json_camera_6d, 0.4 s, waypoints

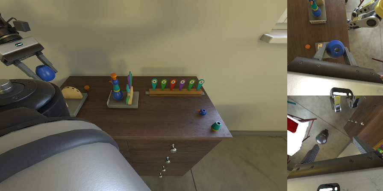R 308 100 29, 0 72 69, -71 -48 51, 110. L -364 -78 416, 45 74 50, -32 65 -69, 53. Base. Head 45 44. Camera 444, 0 -72 -69
{"right": {"position": [0.308, 0.100, 0.029], "rotation": [-0.702, 0.491, -0.516, -0.713, -0.485, 0.507], "gripper": 0.110}, "left": {"position": [-0.364, -0.078, 0.416], "rotation": [0.835, -0.152, -0.529, -0.317, 0.654, -0.687], "gripper": 0.053}, "base": [0.000, 0.000, 0.000], "head": [0.777, 0.763]}

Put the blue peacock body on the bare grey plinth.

{"right": {"position": [0.308, 0.100, 0.029], "rotation": [-0.702, 0.491, -0.516, -0.712, -0.485, 0.508], "gripper": 0.110}, "left": {"position": [-0.378, -0.062, 0.434], "rotation": [0.845, -0.165, -0.508, -0.288, 0.659, -0.694], "gripper": 0.043}, "base": [0.000, 0.000, 0.000], "head": [0.775, 0.763]}
